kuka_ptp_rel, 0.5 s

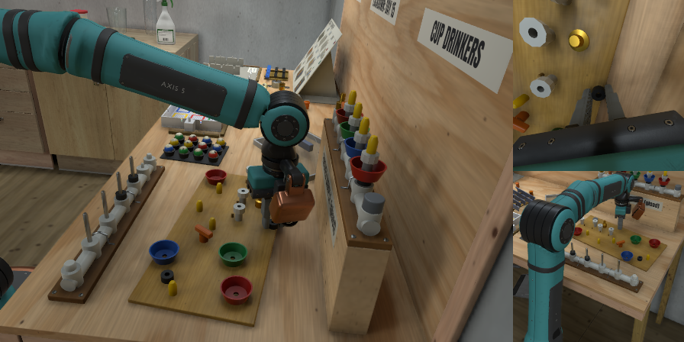R joints -3 10 96 0 74 74, 752 30 22, 0 0 -100, 95 33 0, 22. Camera 729 -625 496, -3 88 -48, 100 6 6

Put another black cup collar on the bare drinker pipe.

PTP_REL {A1 0.23, A2 -1.44, A3 -1.00, A4 0.07, A5 2.24, A6 -0.50}
GRIP(16.0)
